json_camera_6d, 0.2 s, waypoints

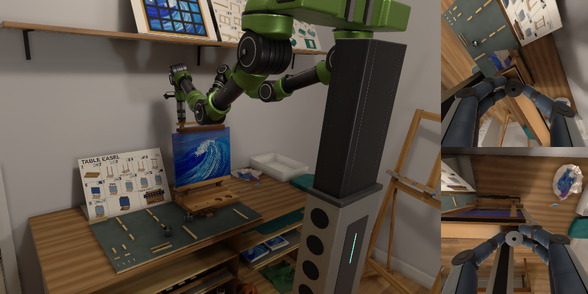R -18 -171 1622, 3 98 19, 72 -16 68, 20, tips 0 -21 144, 12 15 145, -12 17 145. L -193 -142 1494, 3 98 18, -7 -18 98, 25, tips 0 21 146, 12 -21 147, -12 -20 147. Base. Camera 773, 6 -95 -29
{"right": {"position": [-0.018, -0.171, 1.622], "rotation": [-0.694, -0.113, 0.711, 0.719, -0.156, 0.678], "gripper": 0.020, "thumb": [0.000, -0.021, 0.144], "index": [0.012, 0.015, 0.145], "middle": [-0.012, 0.017, 0.145]}, "left": {"position": [-0.193, -0.142, 1.494], "rotation": [-0.997, 0.041, -0.066, -0.072, -0.179, 0.981], "gripper": 0.025, "thumb": [0.000, 0.021, 0.146], "index": [0.012, -0.021, 0.147], "middle": [-0.012, -0.020, 0.147]}, "base": [0.000, 0.000, 0.000]}

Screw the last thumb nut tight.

{"right": {"position": [-0.019, -0.172, 1.622], "rotation": [-0.602, -0.129, 0.788, 0.798, -0.132, 0.588], "gripper": 0.004, "thumb": [0.000, 0.002, 0.133], "index": [0.012, -0.003, 0.137], "middle": [-0.012, -0.002, 0.138]}, "left": {"position": [-0.192, -0.142, 1.494], "rotation": [-0.999, 0.016, 0.046, 0.043, -0.189, 0.981], "gripper": 0.005, "thumb": [0.000, 0.006, 0.140], "index": [0.012, -0.008, 0.143], "middle": [-0.012, -0.007, 0.143]}, "base": [0.000, 0.000, 0.000]}
